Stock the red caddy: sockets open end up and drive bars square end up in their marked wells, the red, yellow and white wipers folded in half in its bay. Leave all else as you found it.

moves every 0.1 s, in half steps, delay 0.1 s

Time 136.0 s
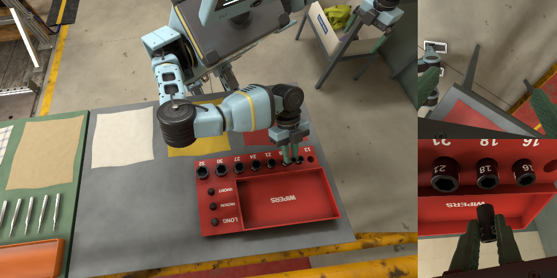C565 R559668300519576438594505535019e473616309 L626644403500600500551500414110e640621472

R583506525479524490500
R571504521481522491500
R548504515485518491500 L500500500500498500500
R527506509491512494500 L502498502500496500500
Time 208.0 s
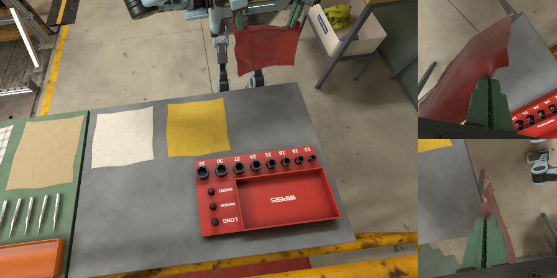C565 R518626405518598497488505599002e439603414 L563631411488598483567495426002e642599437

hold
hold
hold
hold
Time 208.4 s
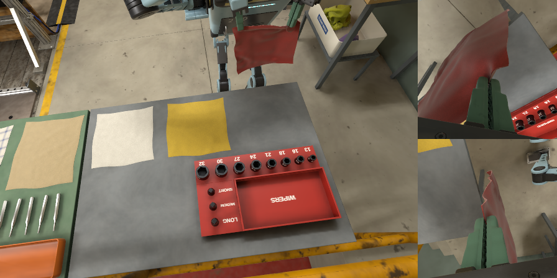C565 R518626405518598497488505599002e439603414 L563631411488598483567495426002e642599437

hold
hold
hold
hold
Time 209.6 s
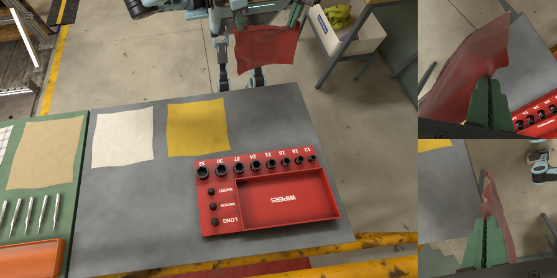C565 R518626405518598497488505599002e439603414 L563631411488598483567495426002e642599437

hold
hold
hold
hold
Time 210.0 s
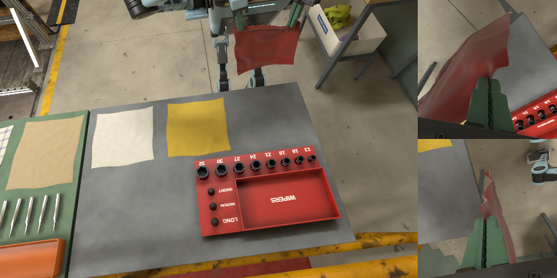C565 R518626405518598497488505599002e439603414 L563631411488598483567495426002e642599437

hold
hold
hold
R498518498 L502516498
R498536498 L502534498500500498500
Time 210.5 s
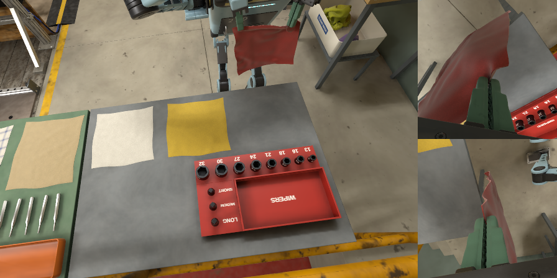C565 R518626405518598497487505599002e439603414 L563631411488598483567495426002e642599437

R498552498498500500500 L500554498498500498500
R498566498496500501500 L500566498498500498500
R498576498 L502574500498500498500
R498580498498500500500e483532495 L502578498498500498500e510528492
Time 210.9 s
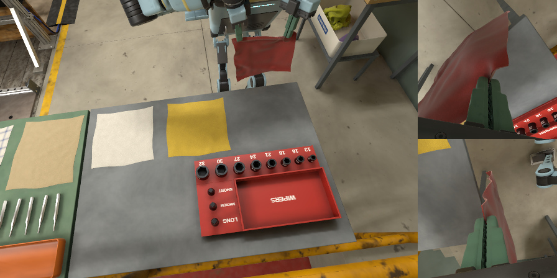C565 R518639404518598496487507599002e436608413 L563643411489598481567494426002e643604435

R498580498496500499500 L502580498498500498500
R496580499 L502580500498500498500
R498582500496500501500 L502580498496500497500
R498582498 L502580498
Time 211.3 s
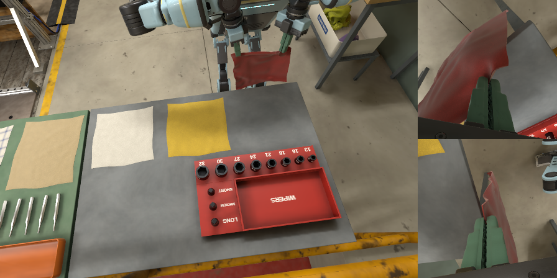C565 R518656404519598494487509599002e433616412 L563660411490597480566491426002e645611433

R497578495496500499500e491532496 L502578498499498496500e499530486
R497574493496500499500 L503574494497498495500e496524487
R499564484494502501500 L503560482495500495500
R501552470492502501500 L507546471493500493500
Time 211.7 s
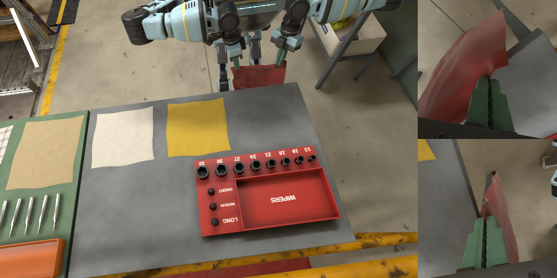C565 R518672403519598491487512598002e432623410 L563676409492597477567488426002e644617430

R503538458490500500500 L508530465493500493500
R503530450490500500500 L506518465495500493500
R504526446490500498500 L507514463495500493500
R506524444490500498500 L508512457493500493500
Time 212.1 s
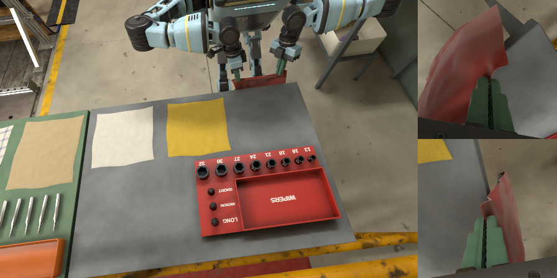C565 R520681392520597483488519597002e433629408 L565682401497596472566481427002e642621427

R506520442490500500500 L507510448493500493500
R506514442490500500500e509506494 L508510445495498493500
R504508442492500501500e511500494 L510508443495500495500
R505506440494500501500e514502492 L508504443495500495500
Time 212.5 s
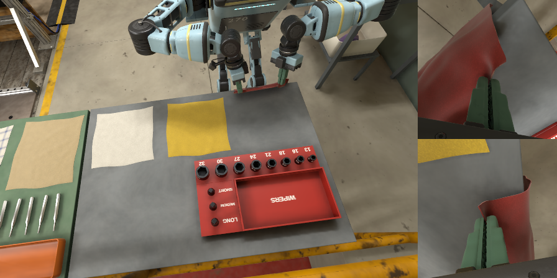C565 R521684381521595478488525596002e434631407 L566684390501595469565476428002e640622425

R507504440494500499500e518504491 L510502445
R507504440 L510502445497500495500
R505502440496502499500 L508504445
R505502440494502501500 L508504443496500497500
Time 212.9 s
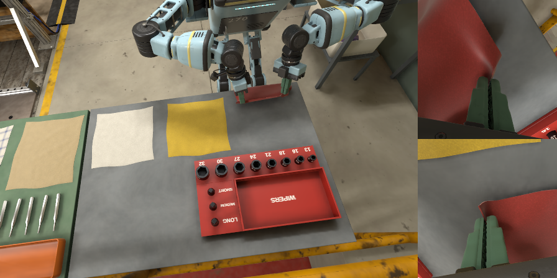C565 R523684368521595476488527595002e438632405 L567685378503594466564472429002e638623424

R507502440494500501500 L508502443496500497500e483502491
R507504440 L508502445e479498490
R505504440496500499500 L508502445496500497500
R506504442494500499500 L510504445497500495500
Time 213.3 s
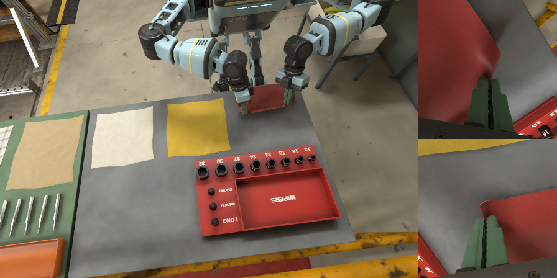C565 R524685355521594473488530595002e443633403 L569685366504593464564470429002e635624422

R506502442494500501500 L510504445
R506502444494500501500 L508504446496498497500
R505504450 L506504454496500497500
R503506460496502499500 L507504463
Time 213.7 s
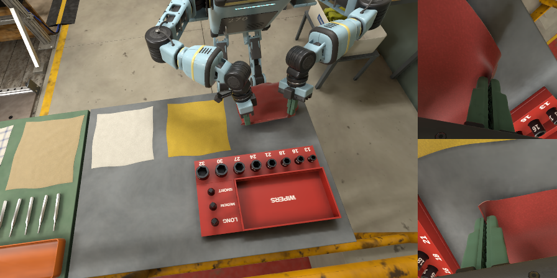C565 R526685343522593470488533594002e449635401 L570686354506592462563467430002e630626420

R502508466 L506506467498500498500
R502508468 L506508469
R502510468 L505512470
R501512470 L505512472
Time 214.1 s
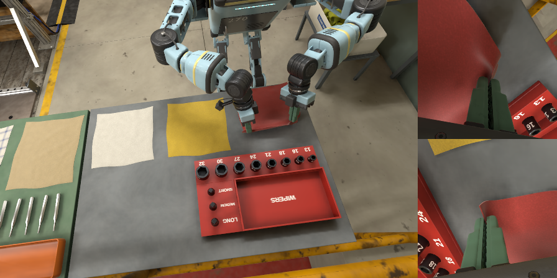C565 R527686336522593469488534593002e453636399 L571687347507592461563466430002e627628418

R501514470 L505514472
R503514470 L505514472
R503514472 L505514474
R500512476 L504512478
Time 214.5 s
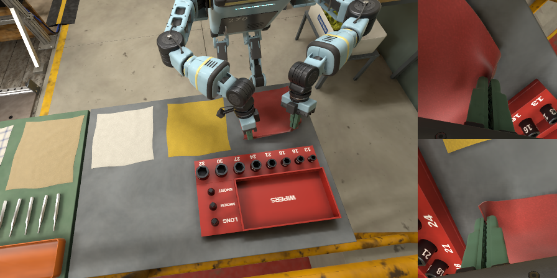C565 R528689330522593470488533594002e458638398 L572689341507592461563466430002e623630416

R499508486 L502508486
hold
hold
hold
L501488504497496491500
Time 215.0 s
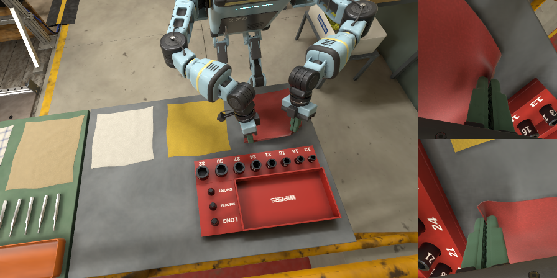C565 R528690327522593469488534593002e461639398 L572691339507592461563466430002e622632416

L501472508495494483500
L500462510494494477500
L502462511494494477500
R496502497 L503466509496492479500
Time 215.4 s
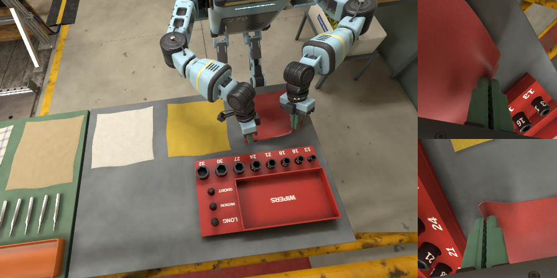C565 R528690327522593469488534593002e461639398 L572685340517589458561457433002e618628415

L503472507497494483500
L505484505498496487500
hold
hold
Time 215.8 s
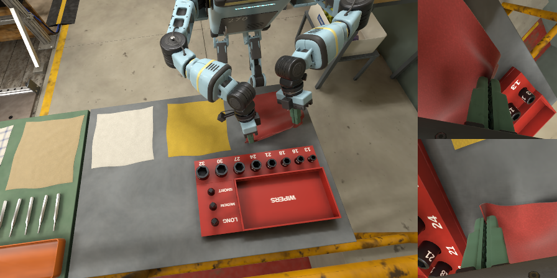C565 R529690327523592469488534593002e461639398 L572680342529585457557448437002e614623415

hold
L506510499499498504500
L509520497501496508500
L510524500501496508500
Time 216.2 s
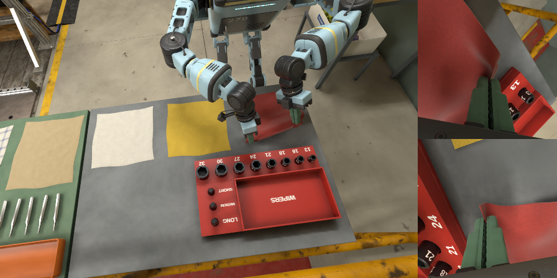C565 R529690327523592469488534593002e461639398 L572680342528585456558449437002e615624415

L508522503500498510500
L503522509502498511500
L498520514506500513500
L493520517506502513500e518504503
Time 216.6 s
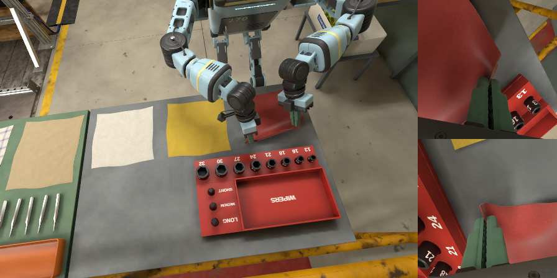C565 R528690327522592469488534593002e461639398 L573685342522588457563454438002e619627416

L493520517506502513500
L493520517510502514500
L493522517515502519500
L496520513517502519500
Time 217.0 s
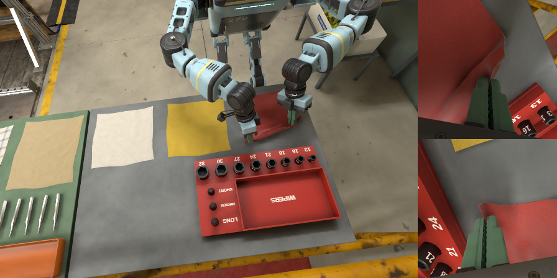C565 R528690327522593469488534593002e461639398 L570690346510592463567466434002e624629417

L498518510517500517500
L499512506512500512500
hold
hold
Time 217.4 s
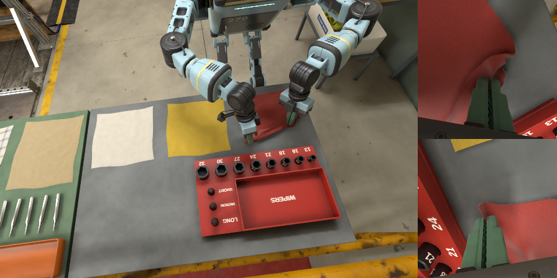C565 R528690327522593469488534593002e461639398 L570692348500596471570479431002e625632417

hold
L502504500500500500520
hold
hold
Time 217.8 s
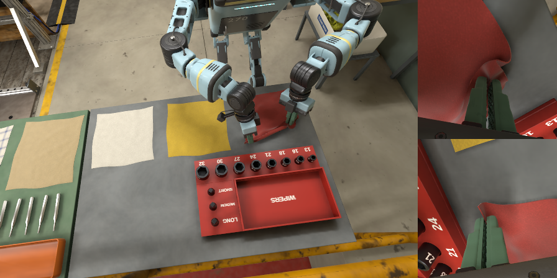C565 R528690327521593469488534593002e461639398 L570692348500596471570480431011e626632417

hold
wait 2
L500498502
L498496502502502500500
L498490502504504501500
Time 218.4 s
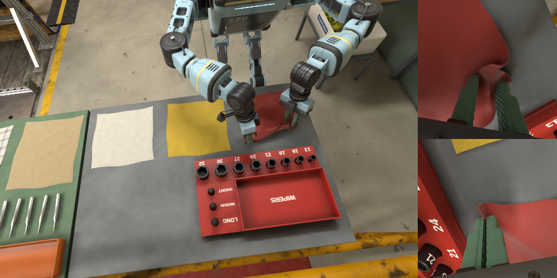C565 R528690327521593469488534593002e461639398 L570692348499596471570480431022e626632417

L500480502506508501500
L502470500506510501500
L504466501508512501500
L504466501508512503500
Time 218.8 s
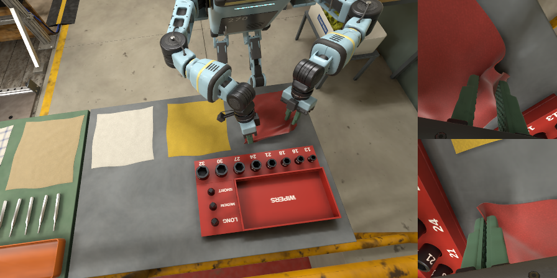C565 R528690327521593469488534593002e461639398 L570688348497597475566483427022e625631417

L504470501508512503500
L502478500506508501500
hold
hold
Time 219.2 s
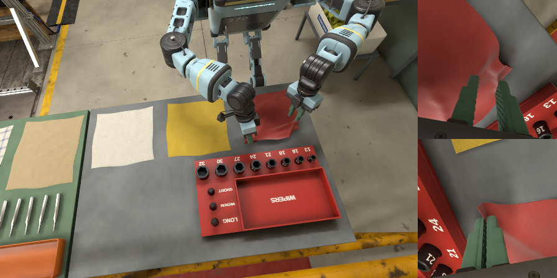C565 R528690327521593469488534593002e461639398 L571682348494598480560488421022e625629417

L500500500
hold
R500500500500500500528 L500500500500500500514
hold
hold
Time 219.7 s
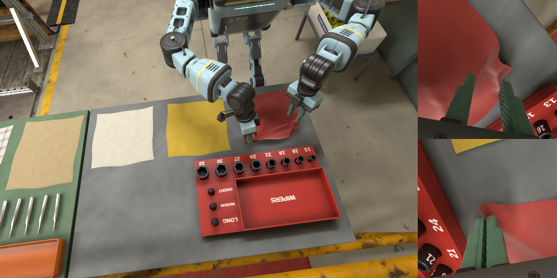C565 R528690327521593469488534593008e461639398 L571682348494598481560488421036e625629417

hold
hold
hold
R500498500
R500494500 L502498502
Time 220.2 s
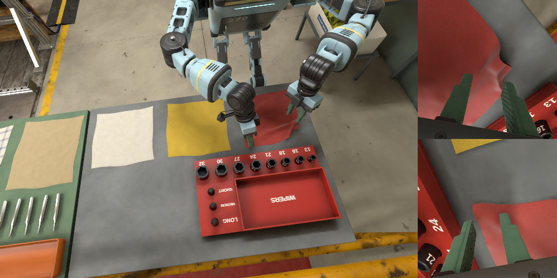C565 R528690327521593469488534593030e461639398 L571682348494598481560488421036e625629417

R500490500 L503498505500502500500
R500490502 L503496507502504500500
R500488502502500500500 L503496507502508498500
R499480504506500503500 L504496509502510498500
